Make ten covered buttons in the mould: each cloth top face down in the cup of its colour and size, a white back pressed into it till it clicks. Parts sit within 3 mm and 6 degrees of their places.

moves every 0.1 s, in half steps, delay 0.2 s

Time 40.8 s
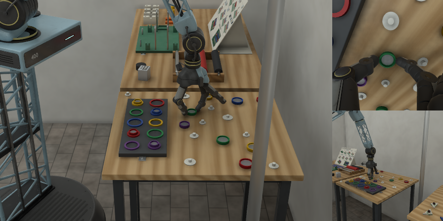C529 R528728660500600500588500547035t500470676i530625657m500528679r470624657e469559662

R497466500i500494505r500496503
R484452498500502500500i500494505r500495504
R465452498500506500500i500495504m500498499r500495504
R438464495500512500500
R414482493500516500500
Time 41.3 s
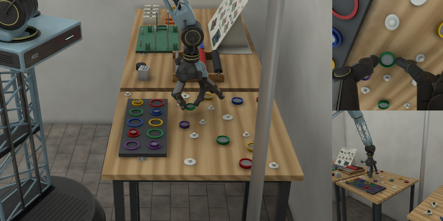C529 R524719660500600500589500545035t500469676i530618662m500527678r470619661e463552662

R394494490501520501500i500498501r500498502
R383500489501522501500
R377500489500522503500
R379500491499522501500
R390500491499522501500
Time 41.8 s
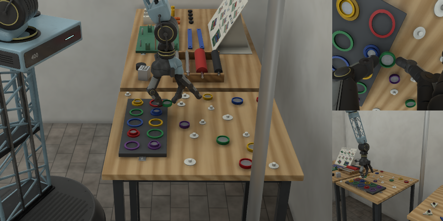C529 R501717658501600500595499531035t500469676i530615664m500528678r470616664e455543662

R403500490501518501500
R428502494501514501500
R453506494501508501500
R477516499499504501500
R494526500
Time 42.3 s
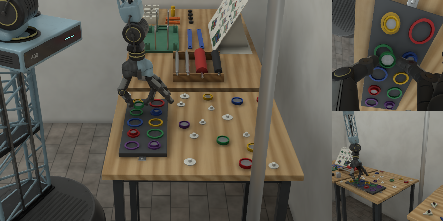C529 R476718656501600500599499515035t500469676i530615664m500528678r470616664e447536660

R500520500
R500508500
hold
hold
R500504500
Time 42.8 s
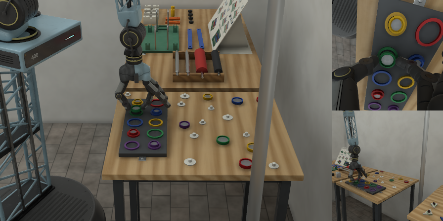C529 R475721656500600500599500514035t500469676i530615664m500528678r470616664e450539661

R500508500501500501500
R500512500
R500514500
hold
hold
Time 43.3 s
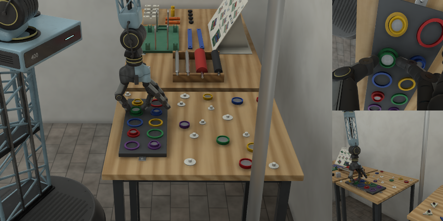C529 R475724656500600500599500514035t500469676i530615664m500528677r470616664e452541660

R500502500
R500500500t500501500m500499500
Rt500499500m500501500
hold
Rt500499500m500501500
R500496500t500498500m500502500
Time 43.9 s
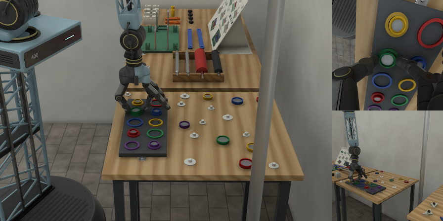C529 R475724656500600500599500514036t500469676i530615664m500528677r470616664e452541660

R500482500t500496500m500503500
R503468500t500495500i500501499m500504500r500501499
R515466508i500505496m500504501r500505496
R532476517i500507495m500503501r500507495
R557490529r500507494
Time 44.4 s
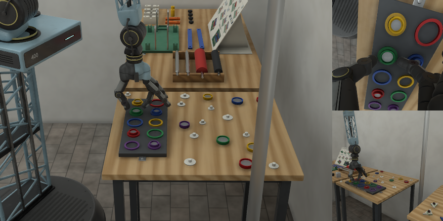C529 R475719656500600500599500514044t500465676i530616664m500532677r470616664e449538660

R577498538i500505497m500502500
R596500547i500503498r500502498
R607500553r500504496
R612500554
R612502554
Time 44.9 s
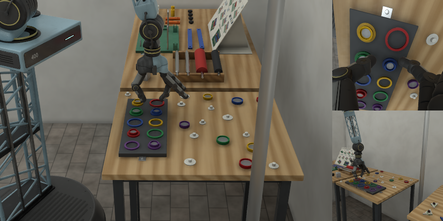C529 R494717665499600500599501514048t500463676i530625657m500535678r470621660e451539668

R612500554r500505496
R612500554
R612500554r500503497
R610502553e538546544
R602504550500500497500e537546539
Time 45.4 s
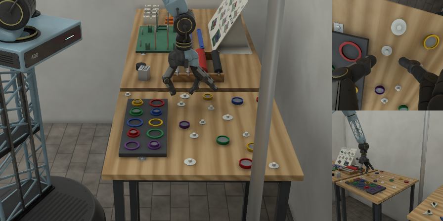C529 R525717681499600500599501514049t500463676i530625657m500535678r470625657e463551680

R588508544
R564522530
R542536518
R520540509
R507534502
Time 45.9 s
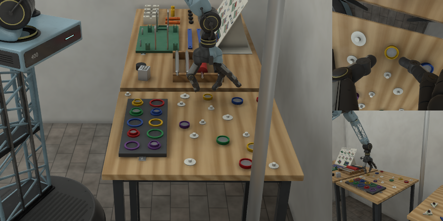C529 R545722690499600500599501514049t500463676i530625657m500535678r470625657e472563687

R499520499
hold
hold
hold
R500506500t500502500m500499500
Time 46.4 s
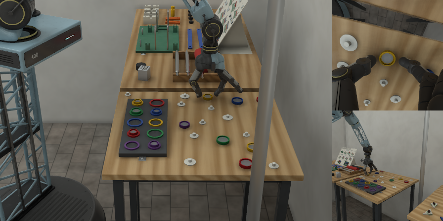C529 R546726691500600500599500514049t500463676i530625657m500535678r470625657e474566688

R501510501t500505500m500495500
R501510501
Rt500505500m500495500
Rt500505500m500495500
Rt500505500m500495500
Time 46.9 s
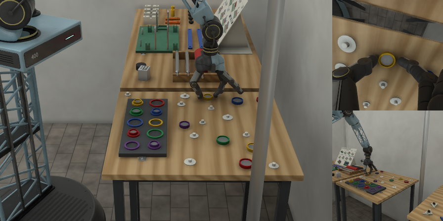C529 R547728691500600500599500514040t500467676i530625657m500531678r470625657e475568688

Rt500505500m500495500
R500496500t500502499m500497499r500499501
R500482500i500497502r500495504
R497466497i500496503r500494506
R486452485i500497503r500493505
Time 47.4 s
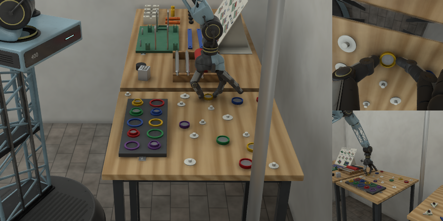C529 R547727691500600500599500514035t500470676i530625657m500528678r470624657e475567688

R470450471i500495504r500495504
R451464448
R431482427
R415496410i500497502r500499501
R404498401
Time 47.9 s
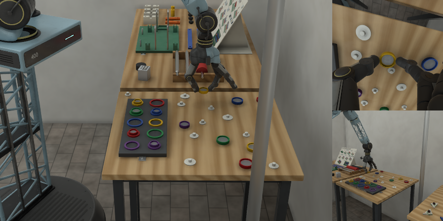C529 R537717681500600500599500514035t500470676i530617663m500528678r470617663e467555681

R398500398
R400500397
R400500397
R403498397
R412498407
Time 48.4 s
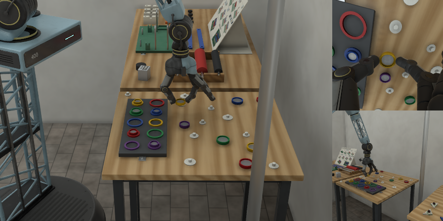C529 R514717658501600500599499514035t500470676i530615664m500528678r470616664e460547667

R423500421
R444504443
R463506461
R481518480
R493526493
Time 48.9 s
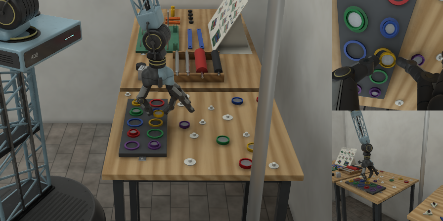C529 R494718637500600500599500514035t500470676i530615664m500528678r470616664e451542649

R500520500
hold
hold
hold
R499504501
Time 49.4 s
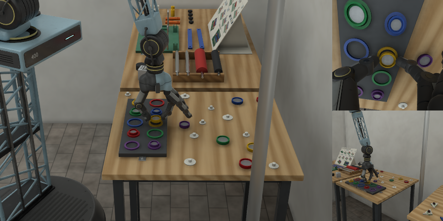C529 R493721636500600500599500514035t500470676i530615664m500528678r470616664e453544648

R499508501
R499512501
R500514500
hold
hold
